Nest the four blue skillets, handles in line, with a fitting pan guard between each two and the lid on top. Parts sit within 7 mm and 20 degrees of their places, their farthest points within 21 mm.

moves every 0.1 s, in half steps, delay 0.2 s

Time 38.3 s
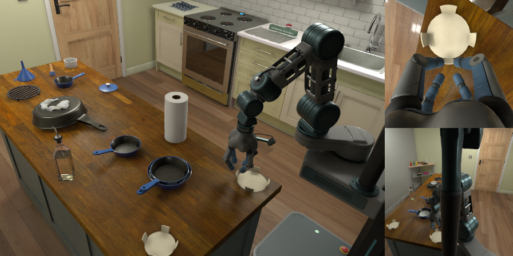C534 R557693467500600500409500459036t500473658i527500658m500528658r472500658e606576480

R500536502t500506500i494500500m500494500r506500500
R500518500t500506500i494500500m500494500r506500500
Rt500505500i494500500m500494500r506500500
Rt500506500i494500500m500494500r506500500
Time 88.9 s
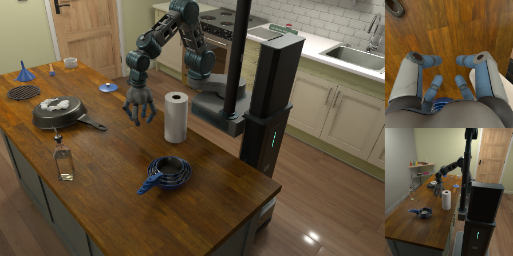C534 R455684535500600500597500475051t500465657i535500658m500535657r465500657e500580576

R443502607500518500500
R443502607502518500500
R441500607502520502500
R441500607500520502500
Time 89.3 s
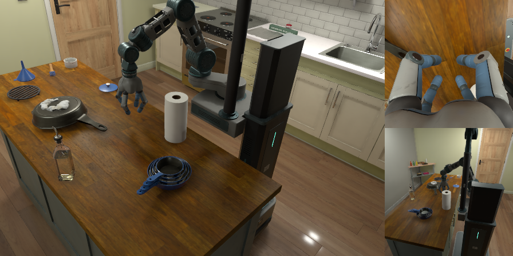C534 R442684559501600500593499463053t500465657i536500657m500536657r464500657e496580587

R441502607500518500500
R441502607500518500500
R441502605500518502500
R441502605500518502500
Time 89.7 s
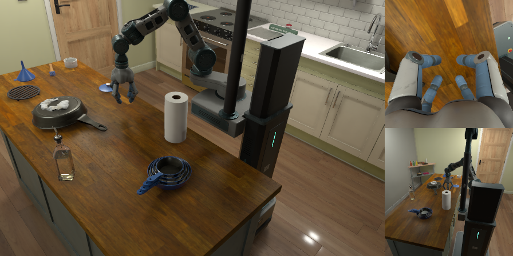C534 R430685582501600500586499450053t500465657i536500657m500536657r464500657e490583597

R441502607500518500500
R441502607500518500500
R441502607502520502500
R441502607502520502500
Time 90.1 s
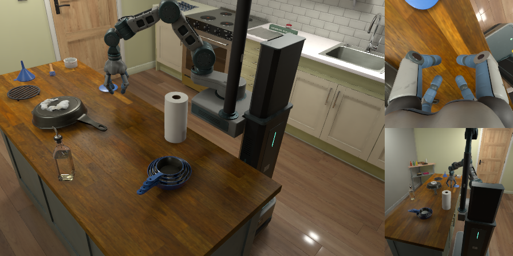C534 R417685606501600499579499438053t500465657i536500657m500536657r464500657e482590607

R441502605500518502500
R442502603500516502500
R448502591500516502500
R459502571502514502500
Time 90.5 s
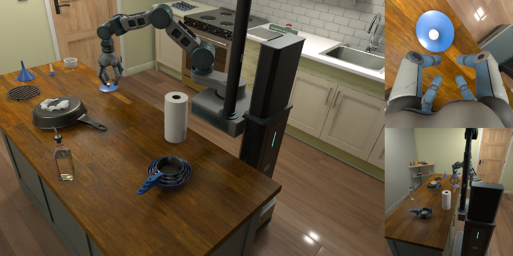C534 R404686629501600499569499428053t500465657i536500657m500536657r464500657e473601617

R473500548502508502500
R485498525500504502500
R494498509
R498500502
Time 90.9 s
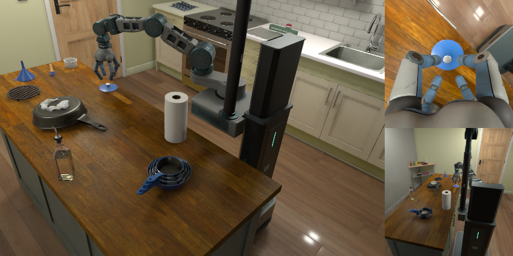C534 R398686640500600500564500423053t500464657i536500657m500536657r464500657e467611622

hold
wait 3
R498502500
hold
R500502500
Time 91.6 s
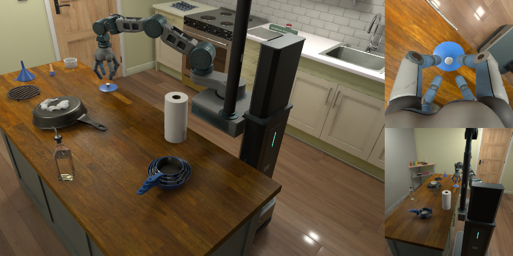C534 R398686641500600500564500423053t500464657i536500657m500536657r464500657e467611622

hold
hold
R500512500
R500526500
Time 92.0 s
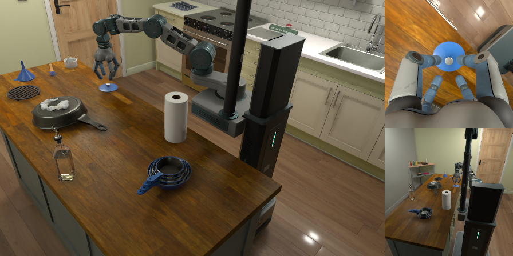C534 R398686641500600500564500423053t500464657i536500657m500536657r464500657e467611622

R500542500
R502550500t500505500i494500500m500494500r506500500
R502546500t500511500i488500500m500488500r512500500
R500532500t500511500i488500500m500488500r512500500
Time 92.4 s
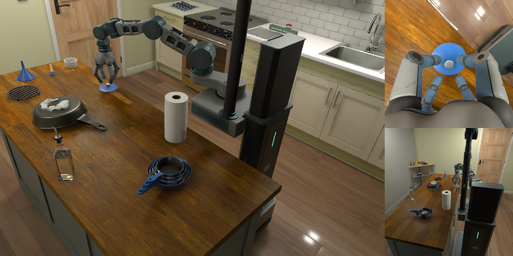C534 R398695641500600500564500423051t500465657i535500657m500535657r465500657e466614623

R500516500t500512500i488500500m500488500r512500500
R500504500t500512500i488500500m500488500r512500500
Rt500503500i496500499m500496499r504500499
Rt500508496i486500493m500486493r514500493
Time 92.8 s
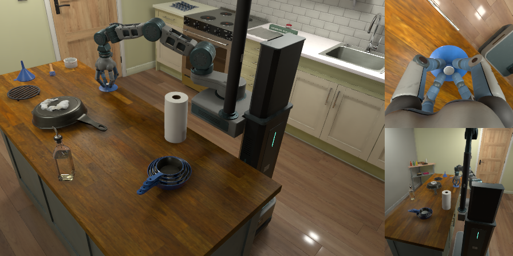C534 R398699641500600500564500423022t500480658i521500658m500521658r479500658e466615623

Rt500515490i475500484m500475484r524500484
R500500500t500520487i468500479m500469480r530500480
hold
Rt500519489
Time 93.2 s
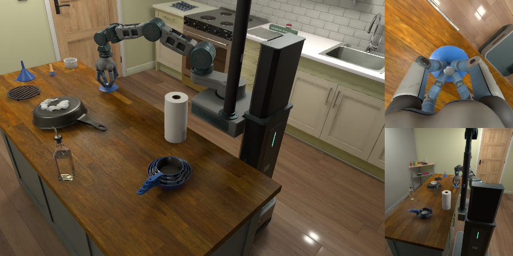C534 R398699640500600500564500423018t500482656i519500657m500518656r482500656e466615623

hold
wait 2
R500484500
R503472495
R511466482t500519489i468500479m500469479r530500480
